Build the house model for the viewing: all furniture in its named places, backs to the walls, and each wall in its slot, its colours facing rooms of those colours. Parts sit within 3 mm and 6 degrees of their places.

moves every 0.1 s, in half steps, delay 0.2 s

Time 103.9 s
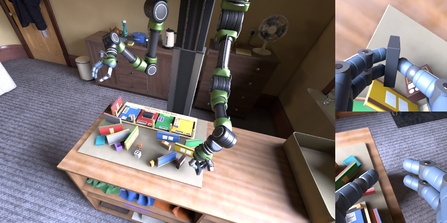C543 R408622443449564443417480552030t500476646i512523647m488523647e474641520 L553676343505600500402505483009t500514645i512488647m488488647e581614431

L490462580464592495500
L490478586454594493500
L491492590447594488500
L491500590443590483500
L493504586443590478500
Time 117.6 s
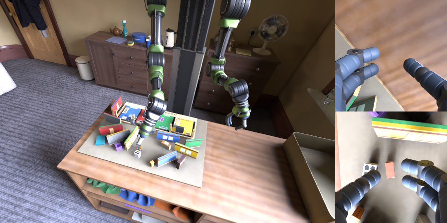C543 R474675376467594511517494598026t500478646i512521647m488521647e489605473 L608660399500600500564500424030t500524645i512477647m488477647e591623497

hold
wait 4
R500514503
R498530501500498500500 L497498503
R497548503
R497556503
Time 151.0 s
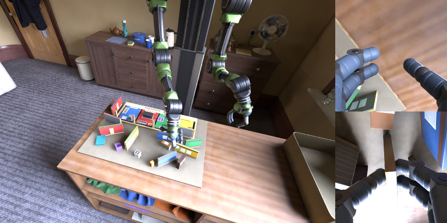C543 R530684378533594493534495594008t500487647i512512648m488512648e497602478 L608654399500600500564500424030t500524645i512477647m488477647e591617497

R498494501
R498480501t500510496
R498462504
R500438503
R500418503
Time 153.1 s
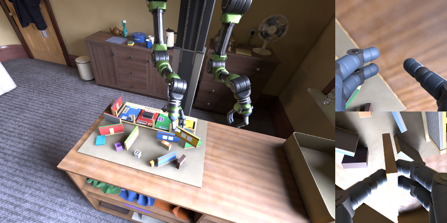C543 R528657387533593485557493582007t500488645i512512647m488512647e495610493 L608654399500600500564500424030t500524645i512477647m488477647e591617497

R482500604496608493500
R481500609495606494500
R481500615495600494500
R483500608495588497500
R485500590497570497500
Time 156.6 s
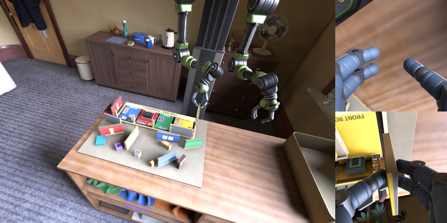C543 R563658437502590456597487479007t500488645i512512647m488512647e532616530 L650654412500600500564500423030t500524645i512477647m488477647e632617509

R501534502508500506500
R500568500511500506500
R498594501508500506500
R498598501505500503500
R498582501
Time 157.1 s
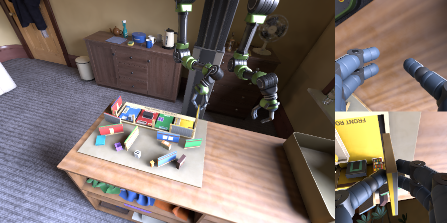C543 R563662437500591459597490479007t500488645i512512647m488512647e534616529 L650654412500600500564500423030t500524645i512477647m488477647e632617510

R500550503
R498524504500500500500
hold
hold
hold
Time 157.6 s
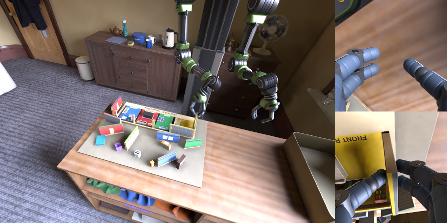C543 R563677437499592461597492479007t500488645i512512647m488512647e535615527 L650654412500600500564500423030t500524645i512477647m488477647e632617510

R497504497
R496510493500500497500
R496512493
R497512497
R499510498
R498510501
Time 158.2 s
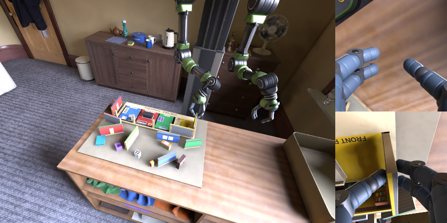C543 R563679436499592462597492479007t500488645i512512647m488512647e535615527 L650654412500600500564500423030t500524645i512477647m488477647e632617510

R498512501t500509497m500489496
R498514501
hold
hold
R500500503
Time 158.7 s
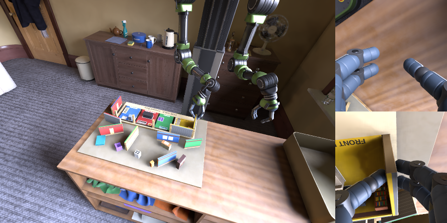C543 R562682436500592462597491479007t500488645i512512646m488512647e535615526 L650654412500600500564500423030t500524645i512477647m488477647e632617510

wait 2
Rt500505498i500496499m500495498
Rt500499500i500499500m500499500
Rt500498500i500501500m500502500
Rt500497500i500503500m500503500
Rt500497500i500504500m500504500
Rt500496500i500505500m500505500
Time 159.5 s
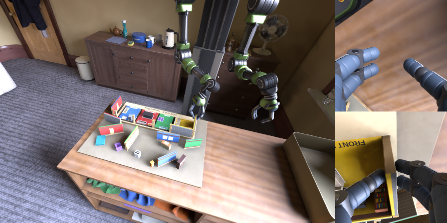C543 R562682436500592461597491479010t500485646i512513647m488513647e535615526 L650654412500600500564500423030t500524645i512477647m488477647e632617509

hold
hold
hold
hold
R498484501499500498500 L498484501
R498458501497500497500 L498458501
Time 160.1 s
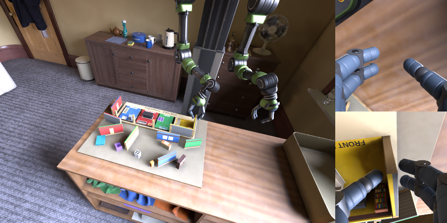C543 R562682436500592461597491479020t500481646i512518647m488518647e535615526 L650654412500600500564500423030t500524645i512477647m488477647e632617509

R498422501493500495500t500494500i500506500m500506500 L498422501
R498386504489500494500 L500386503
R495360497482502492500 L500360494497500500500
R491346484478504490500 L503344482492500499500
R482350458477508491500 L507340462486500496500
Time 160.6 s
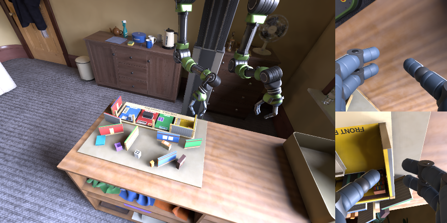C543 R562670435502591458597488479029t500476646i512523647m488523647e533616528 L650642412500600500564500423030t500524645i512477647m488477647e633617507

R471362427477514491500 L511344443480500496500
R463376397479518494500 L514350427475500495500
R457392381480522496500 L516354417472500495500
R455398369482522500500 L517360413469500495500
R452404369482524500500 L517364413469500495500
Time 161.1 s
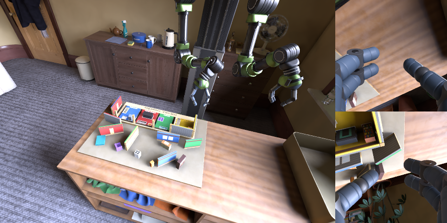C543 R558641423504583444594479474032t500475646i512524647m488524647e534615525 L652611401502599488564490424030t500524645i512477647m488477647e634614489

R454404368484524500500 L515378423472500495500
R452404369486526502500 L511396437475500495500
R451404368489526502500 L507426457482500497500
R451404368490526504500 L504456478
R453404366494524502500
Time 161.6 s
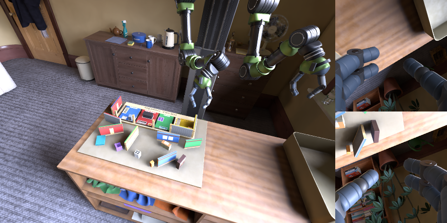C543 R549622395493577436589476461032t500475646i512524647m488524647e540608503 L655586385505595470563473427030t500524645i512477647m488477647e636607468

R453404366498524504500 L498492501
R458414375509522508500 L497496503499500498500
R463430394526518512500
R473450420536514514500
R481470450536508511500
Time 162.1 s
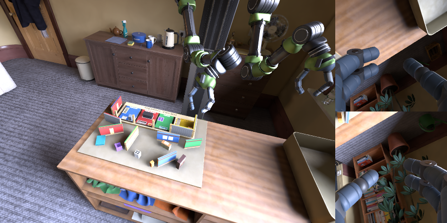C543 R539604368480576438582479447032t500475646i512524647m488524647e544589475 L656582382506594466563471428030t500524645i512477647m488477647e637605464

R489486475529504509500
hold
hold
hold
L498498504
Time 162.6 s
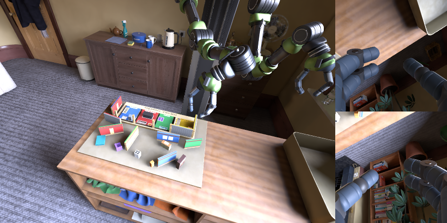C543 R536600359472585456580496440032t500475646i512524647m488524647e546563457 L656583382506594466563470428030t500524645i512477647m488477647e637605464

hold
hold
hold
hold
R497498505
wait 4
R498502504 L498502504
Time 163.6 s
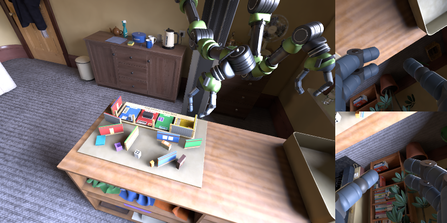C543 R536600359472585456580496440032t500475646i512524647m488524647e546563457 L656583382506594466563470428030t500524645i512477647m488477647e637605464

R498508504e499502496 L498508504e499510498
R498518504e499512496 L498518504e500520497
R498528504e499524496 L497528503e499530496
R498538504e499534496 L498538501e499540496
R498550504e499542496 L498548501e500548500
R498560504e500548497 L500558503e500556506
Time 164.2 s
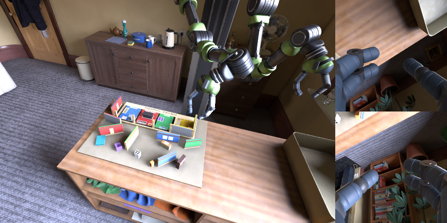C543 R536603359472585456580496440032t500475646i512524647m488524647e546565457 L656586382506594466563470428030t500524645i512477647m488477647e637608465

R498562504e500548497 L498562504e500558506
R498560504e500550497 L498560504e500558506
R497556505e499548496 L498556504e498556501
R497554505e499548496 L498554504e500554500
R498550504e499546496 L498550504e500552497
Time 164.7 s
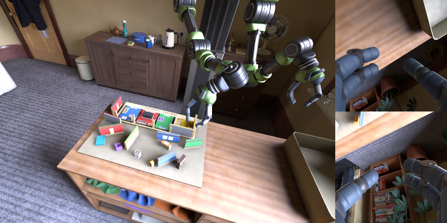C543 R536615359471585456580496440032t500475646i512524647m488524647e546575457 L656598382506594466563470428030t500524645i512477647m488477647e636618466

R498552504e499546496 L498552504e500554497
R498554504e499546496 L497554503e500554497
R498554504e499548496 L498554501e500554497
R498552504e499548496 L498552501e500554497
R498548504e499546496 L500548503e500552494
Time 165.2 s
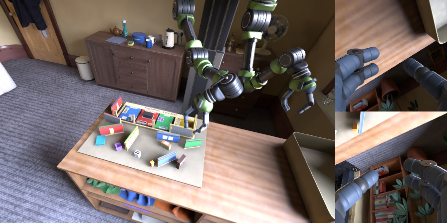C543 R536626359472585456580496440032t500475646i512524647m488524647e546586457 L656609382506594466563470428030t500524645i512477647m488477647e636629466

R498552504e499546496 L498552504e500554497
R498552504e499548496 L498552504e500554497
R498552504e499548496 L498552504e500554497
R498550504e499548496 L498550504e500554497
R498552504e500548497 L500552503e499554498
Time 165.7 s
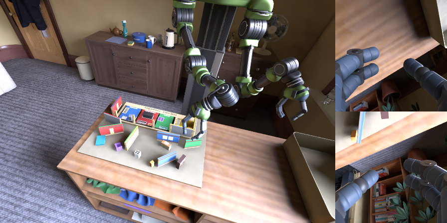C543 R536637359472585456580496440032t500475646i512524647m488524647e546597457 L656620382506594466563470428030t500524645i512477647m488477647e636640466

R498552504e500548497 L498552501e499554498
R498552504e499546496 L498552501e500554497
R498552504e499548496 L497552503e500554497
R498554504e499548496 L498552504e499554498
R498552504e499548496 L498550504e500554497
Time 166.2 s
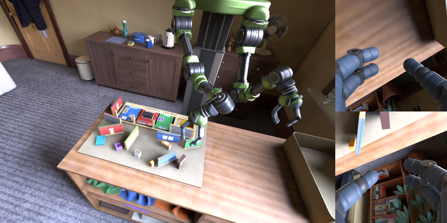C543 R536648359472585456580496440032t500475646i512524647m488524647e546608457 L656631382506594466563470428030t500524645i512477647m488477647e636651466

R498554504e500548497 L500552503e500554500
R498552504e499546496 L500552503e500554500
R498550504e499546496 L498550501e500552497
R498548504e499546496 L497550503e500552497
R498550504e499546496 L497550503e500552497
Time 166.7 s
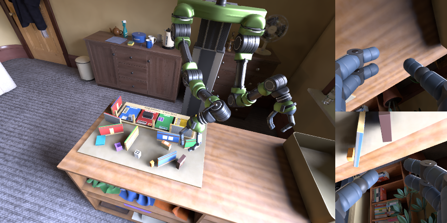C543 R536659359472585456580496440032t500475646i512524647m488524647e546619457 L656642382506594466563470428030t500524645i512477647m488477647e636662466

R498548504e499546496 L498550504e500552497
R498550504e499546496 L500550503e500552497
R498546504e499546496 L500546503e500550494
R498540504e500544494 L500540503e501548489
R500530503e500534494 L498530501e501538489
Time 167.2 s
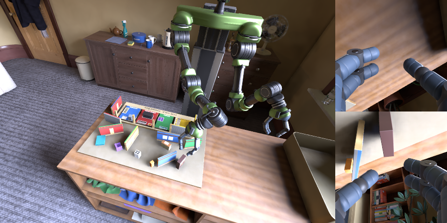C543 R536669359472585456580496440032t500475646i512524647m488524647e546630457 L656652382506594466563470428030t500524645i512477647m488477647e636673466

R500518503e500520494 L498518501e501526492
hold
R498502504
L498500504
hold
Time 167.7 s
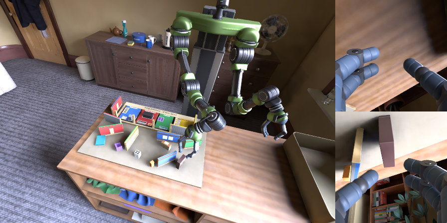C543 R536674359472585456580496440032t500475646i512524647m488524647e546637457 L656657382506594466563470428030t500524645i512477647m488477647e637680464

hold
hold
R498516504
R498532504502502499500
R497550505
R497558505
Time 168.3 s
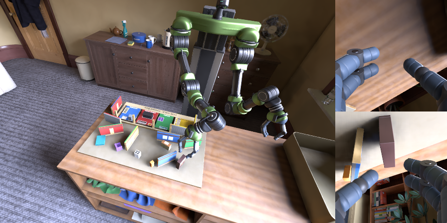C543 R536675359472585456580496440032t500475646i512524647m488524647e546638457 L656658382506594466563470428030t500524645i512477647m488477647e637680464

R497554505
R498546504
hold
R500514503
hold
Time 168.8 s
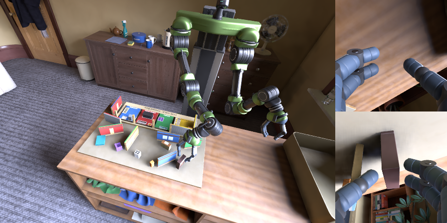C543 R536686360471586457580496439032t500475646i512524647m488524647e546638457 L656658382506594466563470428030t500524645i512477647m488477647e637680464

Rt500505500i500495500m500495500
Rt500506500i500494500m500494500
Rt500506500m500494500
Rt500506500i500494500m500494500
Rt500506500i500494500m500494500
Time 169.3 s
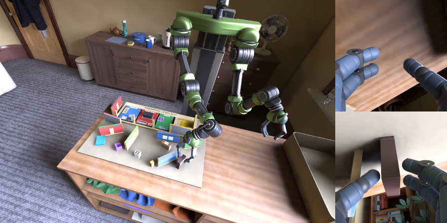C543 R536688360472586457580496440025t500479646i512521647m488521647e546638457 L656658382506594466563470428030t500524645i512477647m488477647e637680464

Rt500506500i500494500m500494500
Rt500503499i500498499m500497499
Rt500507496i500495497m500494497
Rt500511495i500492496m500491496
Rt500512495i500491497
R498494504
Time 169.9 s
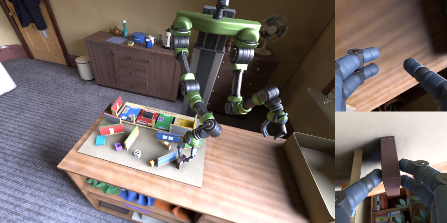C543 R536687360472586457580496440016t500483646i512517647m488516647e546638457 L656658382506594466563470428030t500524645i512477647m488477647e637680465

R498486504t500511496
R498476504
R497464503
R497460503
R497466503
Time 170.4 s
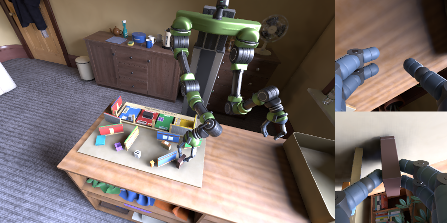C543 R536686360472586457580496440015t500484645i512516647m488516647e546638457 L656658382506594466563470428030t500524645i512477647m488477647e637680465

R498480504
hold
hold
hold
R500496503 L500496503
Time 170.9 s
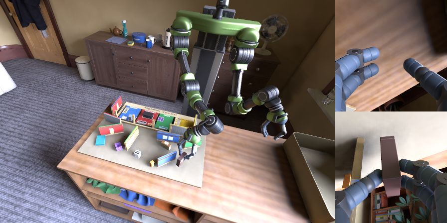C543 R536681360472586457580496440015t500484645i512516647m488516647e546638457 L656658382506594466563470428030t500524645i512477647m488477647e637680465

R500488503e500488497 L500488503e500490497
R498472504e499472498 L500472503e500474497
R498452504e499456498 L498452501e499456496
R498436504e499442498 L497436503e501442492
R498432504e500438497 L498432504e501440492
R498438504e500438497 L498436504e500442494
R498442504e500440497 L500442503e500444497
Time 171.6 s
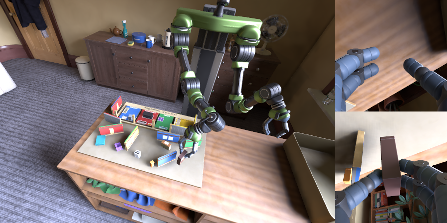C543 R536675360472586457580496440015t500484645i512516647m488516647e546633457 L656652382506594466563470428030t500524645i512477647m488477647e637675464

R498446504e499440498 L498446501e498446501
R498458504e499442498 L498458501e498452510
R498474504
hold
L498496504
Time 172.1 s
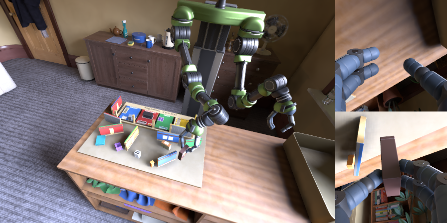C543 R536664360472586457580496440015t500484645i512516647m488516647e546622457 L656641382506594466563470428030t500524645i512477647m488477647e637663463

hold
R498496501
hold
hold
R498496510500494500500
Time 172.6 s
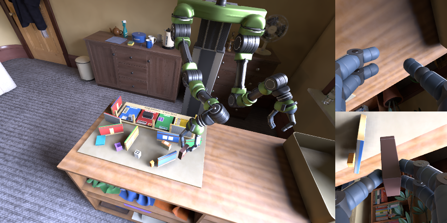C543 R536662360472586457580496440015t500484645i512516647m488516647e546620457 L656639382506594466563470428030t500524645i512477647m488477647e637662464

R497496518500486500500
R496498541499474498500
R493498565499460498500
R488498590499446498500
R487496610500434500500
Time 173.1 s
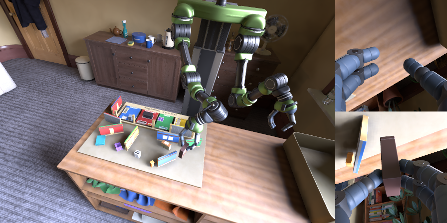C543 R536662362476586455585496447015t500484645i512516647m488516647e545626460 L656639382506594466563470428030t500524645i512477647m488477647e637662464

R484494622500422500500
R485494629500412500500
R484494631500404500500
R484494631498400501500
R484494628498400501500 L498498501
